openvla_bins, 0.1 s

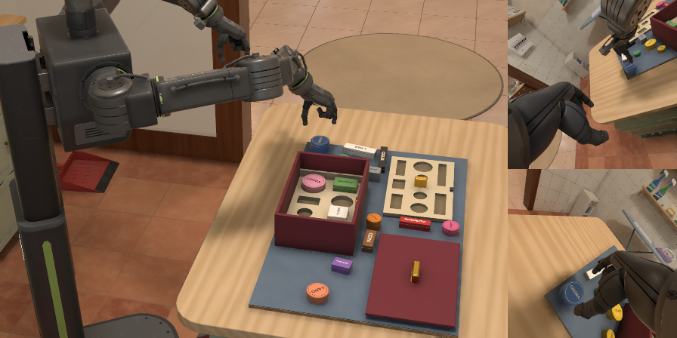R 171 -125 2182, 1 84 54, 100 -6 6, 42, tips 12 2 104, 12 76 105, 6 36 62, -8 34 56, -18 32 50. L -52 -295 2239, 2 84 54, -99 8 -9, 32, tips 13 -8 104, 12 -70 106, 5 -37 62, -9 -34 55, -18 -33 50. Base. Camera 1180, -2 -84 -54

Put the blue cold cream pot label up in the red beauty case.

128 133 131 128 128 128 133 128 128 128 128 128 128 128 128 128 128 128 128 128 128 128 128 128 128 128 128 128 102 128 128 128 128 128 128 128 128 128 128 128 128 128 128 128 128 128 128
